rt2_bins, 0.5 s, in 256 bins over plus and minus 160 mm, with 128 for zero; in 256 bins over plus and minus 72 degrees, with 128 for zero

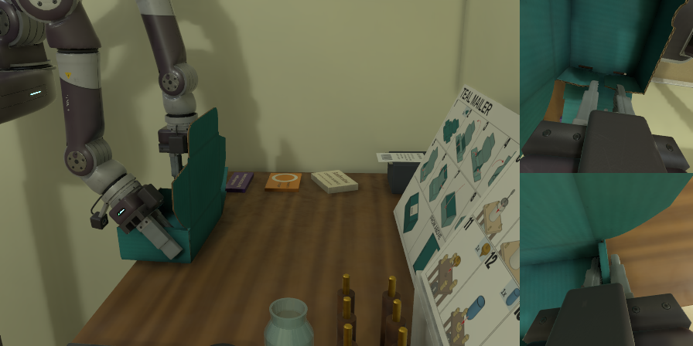R 483 -98 831, 67 -8 -74, -1 -100 9, 16. L 443 117 878, -1 0 -100, -100 3 1, 27. Base. Camera 768 -846 1225, -16 94 -31, 99 15 -4

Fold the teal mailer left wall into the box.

0 128 128 121 127 128 128 220 127 128 128 128 128 128 183 128 128 128
